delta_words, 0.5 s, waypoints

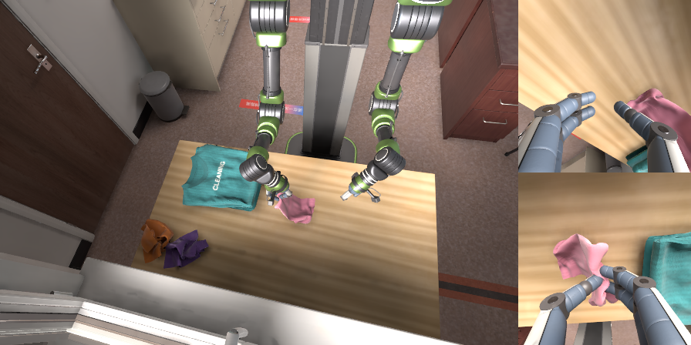R -48 1091 435, 0 100 0, -98 0 21, 0, tips 0 -11 143, 12 2 146, -12 2 145. L 231 1110 436, -17 98 4, -83 -12 -54, 25, tips 0 22 145, 12 -21 146, -12 -20 147. Base. Camera 2022, -10 89 44, 99 11 0

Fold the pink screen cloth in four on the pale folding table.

R left 9 up 7 away 2 tipaway 0 open 1t500527485i500479487m500478488 L right 0 open 1t500500500i500500500m500500500
